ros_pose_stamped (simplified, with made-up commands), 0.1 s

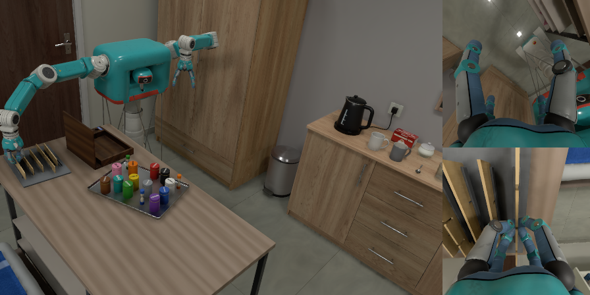R 256 -820 54, 0 0 -100, -77 -63 0, 2, tips 0 -7 123, 9 0 122, 0 9 123, -7 0 122. L 418 31 309, 0 0 -100, 0 -100 0, 126, tips 0 73 123, 73 0 123, 0 -73 123, -73 0 123. Base. Camera 1796 -1310 1071, -53 67 -51, 73 67 12
right_pose: {position: {x: 0.2560, y: -0.8202, z: 0.0543}, orientation: {x: 0.903, y: -0.429, z: 0.001, w: 0.001}}
right_gripper: {position: 0.0020}
right_thumb: {thumb_x: 0.0000, thumb_y: -0.0066, thumb_z: 0.1231}
right_index: {index_x: 0.0089, index_y: 0.0000, index_z: 0.1225}
right_middle: {middle_x: 0.0000, middle_y: 0.0088, middle_z: 0.1226}
right_ring: {ring_x: -0.0073, ring_y: 0.0000, ring_z: 0.1223}
left_pose: {position: {x: 0.4179, y: 0.0313, z: 0.3087}, orientation: {x: -1.000, y: 0.000, z: 0.001, w: 0.000}}
left_gripper: {position: 0.1261}
left_thumb: {thumb_x: 0.0000, thumb_y: 0.0727, thumb_z: 0.1231}
left_index: {index_x: 0.0728, index_y: 0.0000, index_z: 0.1231}
left_middle: {middle_x: 0.0000, middle_y: -0.0728, middle_z: 0.1231}
left_ring: {ring_x: -0.0728, ring_y: 0.0000, ring_z: 0.1231}
base: {forward: 0.0000, left: 0.0000, turn_left: 0.000}

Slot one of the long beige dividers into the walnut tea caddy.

right_pose: {position: {x: 0.2553, y: -0.8200, z: 0.0910}, orientation: {x: 0.903, y: -0.429, z: 0.001, w: 0.001}}
right_gripper: {position: 0.0000}
right_thumb: {thumb_x: 0.0000, thumb_y: 0.0156, thumb_z: 0.1066}
right_index: {index_x: -0.0202, index_y: 0.0000, index_z: 0.0992}
right_middle: {middle_x: 0.0000, middle_y: -0.0205, middle_z: 0.0994}
right_ring: {ring_x: 0.0203, ring_y: 0.0000, ring_z: 0.0995}
left_pose: {position: {x: 0.4178, y: 0.0315, z: 0.3087}, orientation: {x: -1.000, y: 0.000, z: 0.001, w: 0.000}}
base: {forward: -0.0001, left: 0.0000, turn_left: 0.000}
